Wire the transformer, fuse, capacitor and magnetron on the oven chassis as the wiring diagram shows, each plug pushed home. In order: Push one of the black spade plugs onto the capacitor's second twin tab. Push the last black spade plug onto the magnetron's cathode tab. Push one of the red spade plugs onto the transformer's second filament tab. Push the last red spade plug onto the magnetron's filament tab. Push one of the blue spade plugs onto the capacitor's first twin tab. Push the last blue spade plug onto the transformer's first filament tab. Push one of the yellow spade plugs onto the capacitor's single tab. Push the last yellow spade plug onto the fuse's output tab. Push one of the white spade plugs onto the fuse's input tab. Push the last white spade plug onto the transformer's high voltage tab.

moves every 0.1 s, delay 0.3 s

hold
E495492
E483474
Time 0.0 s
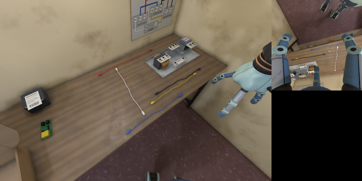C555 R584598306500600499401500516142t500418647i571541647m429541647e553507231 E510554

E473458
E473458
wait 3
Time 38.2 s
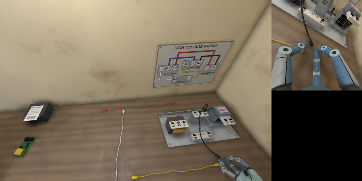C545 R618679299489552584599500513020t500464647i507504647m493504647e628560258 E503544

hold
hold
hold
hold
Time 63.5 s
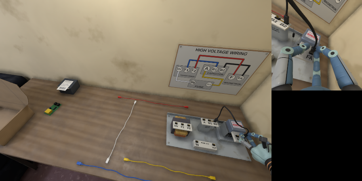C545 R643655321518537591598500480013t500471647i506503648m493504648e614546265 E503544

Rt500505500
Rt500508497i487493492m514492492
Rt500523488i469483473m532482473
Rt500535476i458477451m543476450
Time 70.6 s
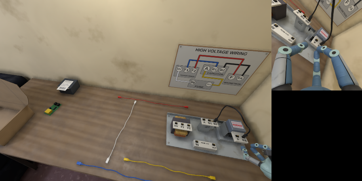C545 R626647304506554584598483504020t500464647i507504647m493504647e599528254 E503544

R472498531488488492500
R474499532488488492500
R474499534488488492500
R474499534488488492500
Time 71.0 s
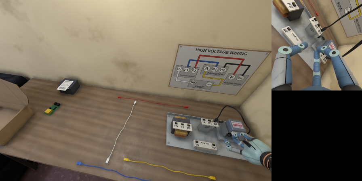C545 R612647316499568573593473526020t500464647i507504647m493504647e583522259 E503544

R474500534488489492500
R475501534489489492500
R476501535489488492500
R479502533490489493500
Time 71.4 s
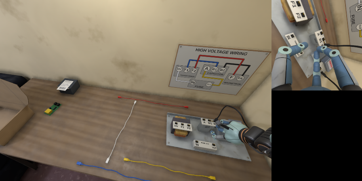C545 R601647330496581559582469548020t500464647i507504647m493504647e572521263 E503544

R481503530491490494500
R482503530490490494500
R482505532490490493500
R482508534489490492500
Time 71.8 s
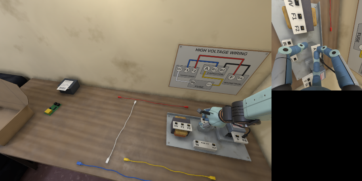C545 R591648344498589545569469566020t500464647i507504647m493504647e568524270 E503544

R484511536489489492500
R486513537488488491500
R488516537488488491500
R490518537489489491500
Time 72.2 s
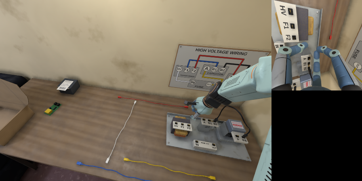C545 R583651358502596530554474580020t500464647i507504647m493504647e565531282 E503544

R492519537489489492500
R493518535489489492500
R495516530491490493500
R496513524494492495500
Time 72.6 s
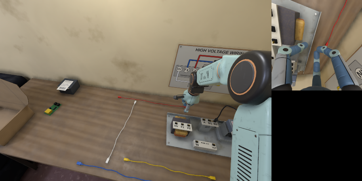C545 R578658374511599513536484592020t500464647i507504647m493504647e561547299 E503544

R497510519496495497500
R498507513498497498500
R499504506
hold
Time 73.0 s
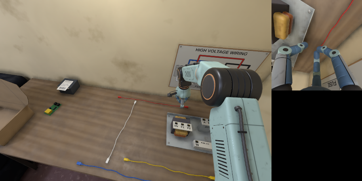C545 R576665386519598502522494597020t500464647i507504647m493504647e559563309 E503544

hold
hold
hold
hold
